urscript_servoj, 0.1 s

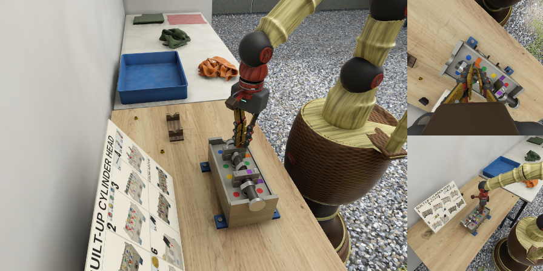R joints -17 -2 29 103 0 49 157, 489 143 161, 0 0 -100, -64 77 0, 12. Torso joints 165. Base. Camera 722 709 659, -15 -76 -63, -98 18 1
servoj([-0.2995, -0.0276, 0.5078, 1.8003, 0.0044, 0.8544, 2.7415])
rq_move(231)
set_torso([0.165])
set_base([0.000, 0.000, 0.0000])

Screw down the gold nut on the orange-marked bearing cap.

servoj([-0.2997, -0.0281, 0.5075, 1.8005, 0.0031, 0.8561, 2.8212])
rq_move(203)
set_base([0.000, 0.000, 0.0005])
